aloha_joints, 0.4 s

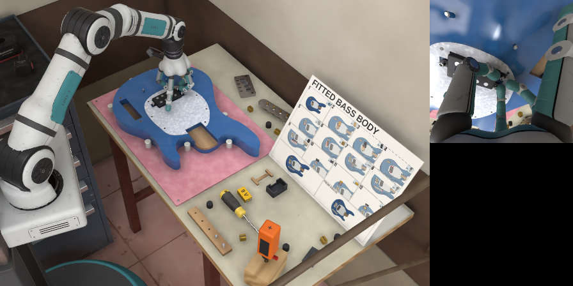R joints -40 50 77 0 53 53, 555 415 56, 0 0 -100, 97 -24 0, 18, tips 0 -17 133, 112 -36 130, 10 13 132, -10 13 133, -107 -35 134. Torso joints 665. Base. Camera 231 -989 1354, 21 64 -74, 94 -33 -2
[-0.696, 0.872, 1.342, 0.003, 0.923, 0.932, 0.11, 0.000, -0.017, 0.133, 0.112, -0.036, 0.130, 0.010, 0.013, 0.132, -0.010, 0.013, 0.133, -0.107, -0.035, 0.134, 0.665, 0.000, 0.000, 0.000]

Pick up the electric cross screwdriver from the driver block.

[-0.694, 0.860, 1.349, 0.003, 0.928, 0.934, 0.11, 0.000, -0.017, 0.133, 0.113, -0.037, 0.129, 0.010, 0.013, 0.132, -0.011, 0.013, 0.133, -0.112, -0.037, 0.129, 0.665, 0.000, 0.000, 0.000]
